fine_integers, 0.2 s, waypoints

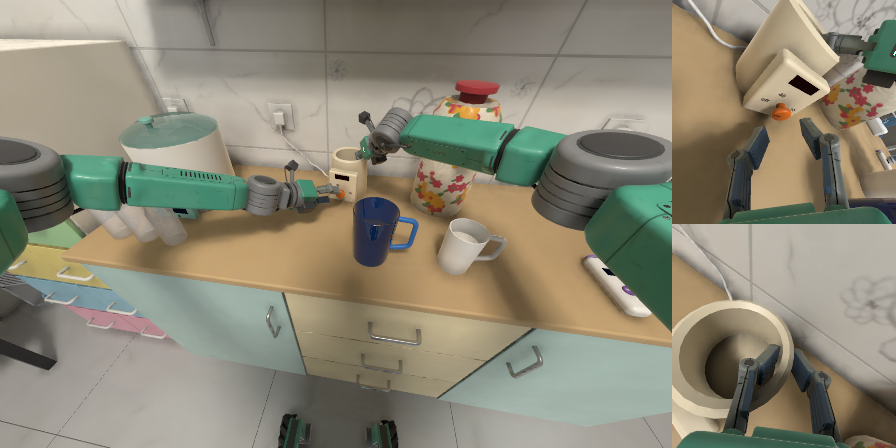R 813 -53 116, 74 22 -64, 34 -94 7, 14. L 675 46 58, 62 -67 -41, -16 -62 77, 41. Camera 129 5 440, 74 3 -67, 5 -100 0
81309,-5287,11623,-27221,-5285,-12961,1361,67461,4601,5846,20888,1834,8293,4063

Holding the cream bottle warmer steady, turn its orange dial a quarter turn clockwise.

81304,-5292,11549,-27165,-5223,-12932,827,67485,4585,5830,20890,1836,8286,4061
